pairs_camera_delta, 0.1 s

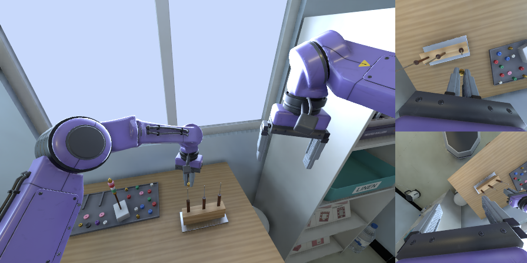R 202 61 386, 0 86 51, -97 -13 21, 94. L -34 202 660, -2 90 44, -97 -12 19, 12. Base. Camera 699, 0 -86 -51

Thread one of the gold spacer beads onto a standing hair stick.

R: position x=+0 y=+0 z=+0 | L: position x=+66 y=-24 z=-24 rotation rx=+0.0 ry=+0.1 rz=-0.1 grip=-12 | base forward=+0 left=+0 turn_left=+0.0
